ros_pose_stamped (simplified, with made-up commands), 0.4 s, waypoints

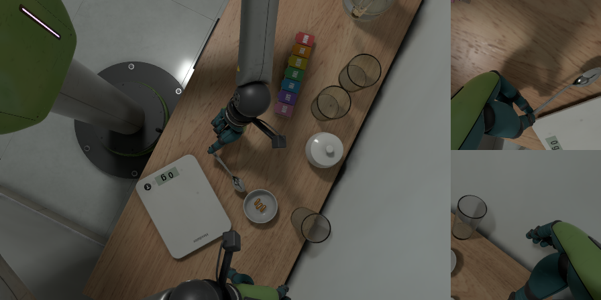R 605 -227 233, 0 0 -100, 100 0 0, 96, tips 15 -12 123, 21 106 124, 4 106 125, -13 107 122, -28 104 102. L 428 -13 52, -40 -78 -48, -21 -43 88, 0, tips 15 -41 124, 17 -52 125, 7 -44 65, -10 -41 57, -22 -41 52. Camera 470 -39 976, -2 4 -100, 93 36 0
right_pose: {position: {x: 0.6047, y: -0.2272, z: 0.2332}, orientation: {x: -0.707, y: -0.707, z: 0.000, w: 0.001}}
right_gripper: {position: 0.0960}
right_thumb: {thumb_x: 0.0149, thumb_y: -0.0120, thumb_z: 0.1231}
right_index: {index_x: 0.0211, index_y: 0.1056, index_z: 0.1242}
right_middle: {middle_x: 0.0039, middle_y: 0.1063, middle_z: 0.1253}
right_ring: {ring_x: -0.0126, ring_y: 0.1067, ring_z: 0.1216}
right_little: {little_x: -0.0282, little_y: 0.1043, little_z: 0.1022}
left_pose: {position: {x: 0.4276, y: -0.0133, z: 0.0521}, orientation: {x: 0.836, y: -0.198, z: -0.123, w: 0.497}}
left_gripper: {position: 0.0000}
left_thumb: {thumb_x: 0.0150, thumb_y: -0.0413, thumb_z: 0.1237}
left_index: {index_x: 0.0166, index_y: -0.0524, index_z: 0.1252}
left_middle: {middle_x: 0.0067, middle_y: -0.0441, middle_z: 0.0649}
left_ring: {ring_x: -0.0095, ring_y: -0.0407, ring_z: 0.0574}
left_little: {little_x: -0.0215, little_y: -0.0407, little_z: 0.0522}

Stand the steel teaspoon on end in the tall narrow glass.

right_pose: {position: {x: 0.6046, y: -0.2270, z: 0.2332}, orientation: {x: -0.707, y: -0.707, z: 0.000, w: 0.001}}
left_pose: {position: {x: 0.4282, y: -0.0153, z: 0.0625}, orientation: {x: 0.834, y: -0.197, z: -0.123, w: 0.501}}
left_thumb: {thumb_x: 0.0190, thumb_y: -0.0700, thumb_z: 0.1092}
left_index: {index_x: 0.0224, index_y: -0.0238, index_z: 0.1094}
left_middle: {middle_x: 0.0067, middle_y: -0.0451, middle_z: 0.0629}
left_ring: {ring_x: -0.0096, ring_y: -0.0409, ring_z: 0.0570}
left_little: {little_x: -0.0213, little_y: -0.0411, little_z: 0.0512}
